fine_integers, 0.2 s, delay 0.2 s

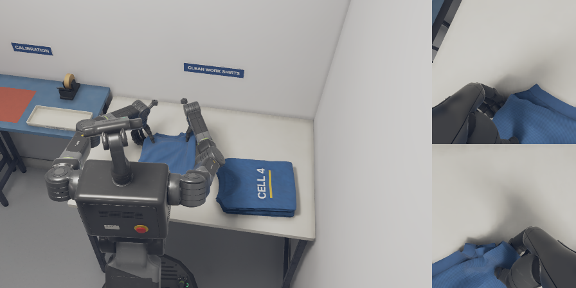R 582 -168 839, -24 45 -86, 41 -75 -51, 5, tips 16 38 124, 20 58 125, 4 57 124, -13 54 122, -28 55 109. L 572 34 830, -29 -44 -85, -47 -71 53, 49, tips 15 -16 124, 21 -79 125, 4 -80 125, -13 -78 122, -28 -80 109. Base. Camera -812 -291 2444, 65 -1 -76, 3 -100 4
58212,-16807,83887,-25324,-6406,1770,472,1587,3816,12363,1996,5845,12501,379,5732,12409,-1251,5415,12162,-2755,5512,10889,57159,3362,83039,24877,-7520,-2166,4902,1516,-1551,12420,2104,-7923,12544,390,-7982,12512,-1279,-7837,12164,-2760,-8026,10930,0,0,0

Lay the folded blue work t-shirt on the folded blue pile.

58270,-16589,83229,-25024,-6330,1850,0,1878,6646,10967,2001,4270,11848,453,5141,12135,-1237,5303,12117,-2753,5505,10889,58100,3661,82484,25525,-7018,-1797,0,1785,-5000,11529,2008,-5810,12159,390,-6511,12260,-1278,-6874,12164,-2758,-7092,10929,-13,3,-1
